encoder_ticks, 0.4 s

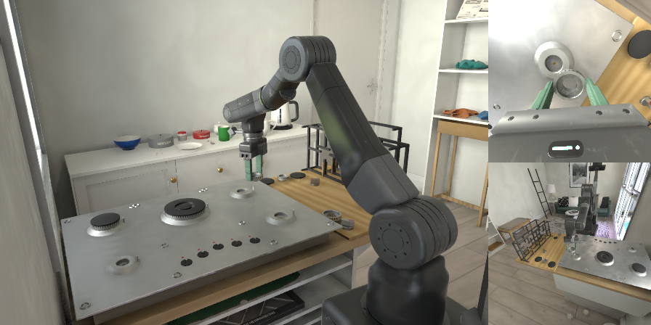R joints -9 50 59 0 72 -26, 685 38 111, 0 0 -100, 58 -82 0, 59. Torso joints 459. Base. Camera -372 528 519, 88 -38 -30, -40 -91 -4
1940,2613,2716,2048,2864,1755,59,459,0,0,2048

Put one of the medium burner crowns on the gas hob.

1898,2642,2702,2050,2849,1797,47,459,0,0,2048
